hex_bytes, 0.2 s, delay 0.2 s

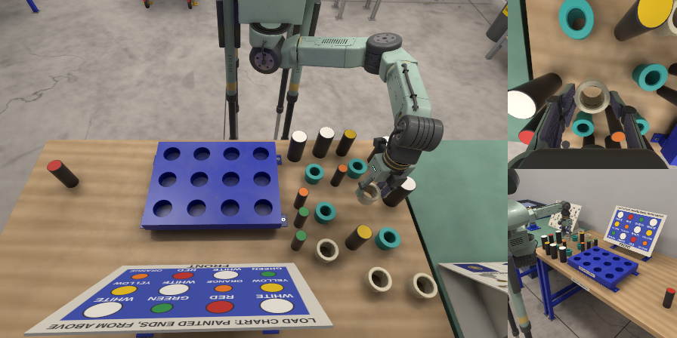R 352 671 370, 0 100 0, -99 0 -16, 57. Base. Camera 770, 3 84 54, 100 -3 0

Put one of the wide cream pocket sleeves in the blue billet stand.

70CA017458008008009A4800800800
